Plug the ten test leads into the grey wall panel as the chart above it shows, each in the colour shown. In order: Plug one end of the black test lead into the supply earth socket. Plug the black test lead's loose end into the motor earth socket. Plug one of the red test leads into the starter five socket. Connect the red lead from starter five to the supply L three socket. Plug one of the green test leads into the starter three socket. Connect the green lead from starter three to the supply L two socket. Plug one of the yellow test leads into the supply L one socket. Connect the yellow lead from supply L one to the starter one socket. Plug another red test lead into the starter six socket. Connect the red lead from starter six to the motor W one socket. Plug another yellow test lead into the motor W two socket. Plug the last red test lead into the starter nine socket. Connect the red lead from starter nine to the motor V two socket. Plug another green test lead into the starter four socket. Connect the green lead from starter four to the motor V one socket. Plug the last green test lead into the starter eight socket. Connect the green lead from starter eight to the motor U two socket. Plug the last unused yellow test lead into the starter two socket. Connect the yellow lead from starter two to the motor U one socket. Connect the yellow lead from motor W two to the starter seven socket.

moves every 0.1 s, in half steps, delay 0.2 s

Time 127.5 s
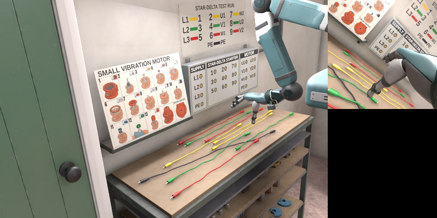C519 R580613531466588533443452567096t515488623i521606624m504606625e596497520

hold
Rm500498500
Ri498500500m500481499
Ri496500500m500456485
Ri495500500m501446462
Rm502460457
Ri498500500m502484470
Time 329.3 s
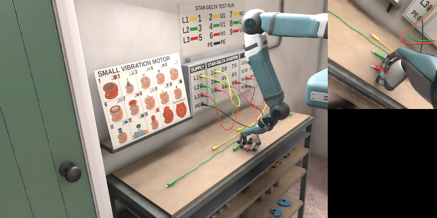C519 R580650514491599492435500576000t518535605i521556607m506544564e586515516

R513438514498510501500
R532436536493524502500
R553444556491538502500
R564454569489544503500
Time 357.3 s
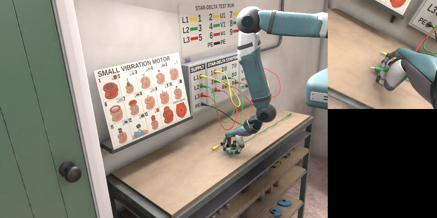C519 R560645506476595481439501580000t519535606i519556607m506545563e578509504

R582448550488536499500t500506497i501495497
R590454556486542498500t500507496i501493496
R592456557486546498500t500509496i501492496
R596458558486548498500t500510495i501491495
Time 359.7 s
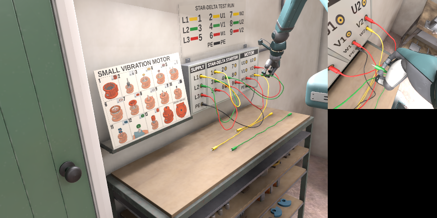C519 R631591608447584494568547557000t520535606i519556608m506545563e645475526

R467500576499498502500
R464504556500496500500
R471504538502496501500
R479504523
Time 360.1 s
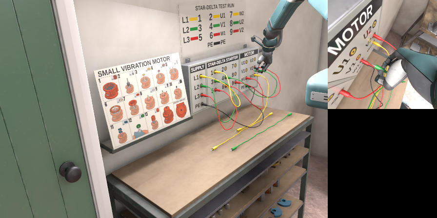C519 R625590624446584492567549556000t520535606i519556607m506545563e643486534

R486502513502498501500t500511495i502490494
Rt499507498i501494497
Rt499505498i501495497
hold
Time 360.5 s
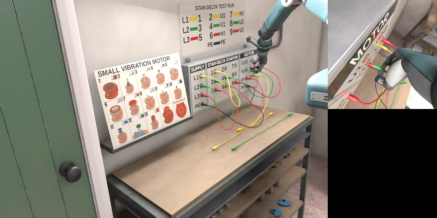C519 R622591628446584492566548557000t520535606i519556608m506545563e641489536

R500500500
R499500504502502501500
R493498509507508504500
R491498510509508505500
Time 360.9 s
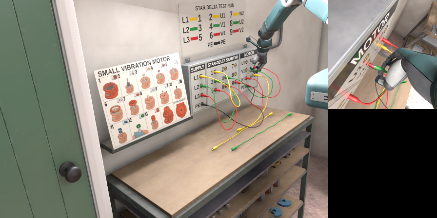C519 R622591628446584493567548557001t519535606i519556608m506545563e641489536

R493498509
R496498507502500501500
R496498507
hold
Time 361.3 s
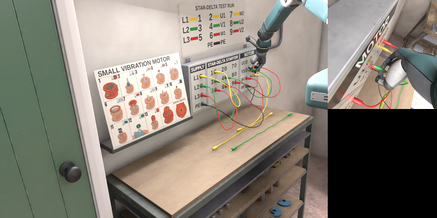C519 R620590630444583498568547557001t519535606i519556608m506545563e641489536

R497498503
R495500503
R495502505
Rt500507497i501493496
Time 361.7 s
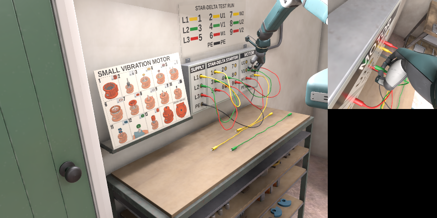C519 R620590631444583498568547557001t519535606i519556608m506545563e640490536

Rt501508496i502492495
Rt501509496i502490495
Rt501511495i502489494
Rt501512494i502488493
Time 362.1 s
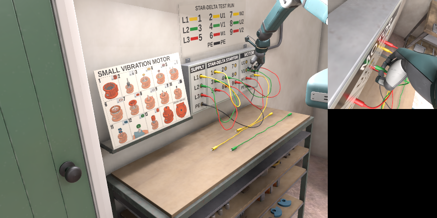C519 R620590631444583498568547557000t519535606i519556607m506545563e640490537

R497500503t502519489i504482488m500500501
Rt503524484i505477483
R492498506t504524484i505477482
R489496509
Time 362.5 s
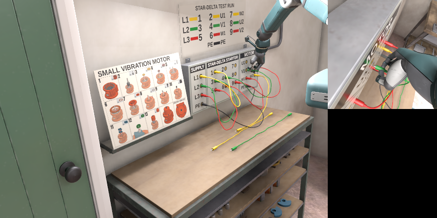C519 R619590631444583498568547557000t518536605i519556607m506545563e640490537

R486496513500498500500m500500499
R486498513
R486498513
R486498515
